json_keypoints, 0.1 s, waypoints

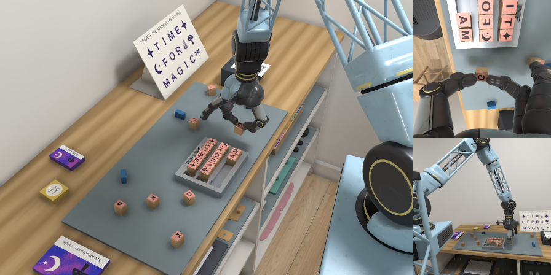R 476 -433 76, 5 -2 -100, 97 -22 5, 18, tips 0 -23 158, 30 106 170, 0 18 160, -30 106 170. Base. Camera 199 599 996, 26 -69 -67, -94 -35 0
{"arm": {"points": [470.7, -431.0, 196.0, 457.7, -428.7, 75.2, 494.9, -437.2, 77.1], "thumb": [0.0, -23.1, 158.1], "index": [30.3, 105.8, 170.2], "middle": [0.0, 18.4, 160.0], "ring": [-30.3, 106.3, 170.2]}, "base": [0.0, 0.0, 0.000]}

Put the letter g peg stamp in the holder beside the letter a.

{"arm": {"points": [469.7, -407.9, 204.7, 463.5, -406.7, 84.2, 486.5, -412.0, 85.3], "thumb": [0.0, -21.5, 157.1], "index": [30.3, 106.2, 169.9], "middle": [0.0, 14.8, 158.2], "ring": [-30.3, 105.5, 170.6]}, "base": [0.1, 0.0, 0.000]}
